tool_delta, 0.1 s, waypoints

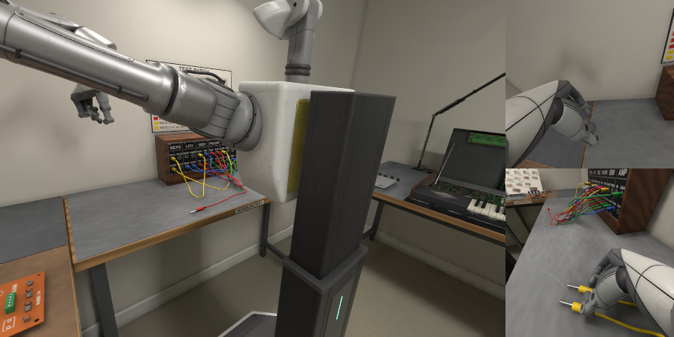R 208 433 1292, 21 83 -51, -98 15 -15, 5, tips 17 35 122, 18 67 124, 7 47 80, -11 44 72. L -467 117 720, 9 97 24, 93 0 -36, 5, tips 17 -36 122, 19 -66 124, 7 -47 80, -11 -44 71. Base. Camera 451, 2 32 95, 100 -6 0

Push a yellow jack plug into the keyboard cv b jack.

R494501509500500501501t500500500i500501500m500500500r500500500 L500499500500500500499t500500500i500500500m500500500r500500499 B500500500
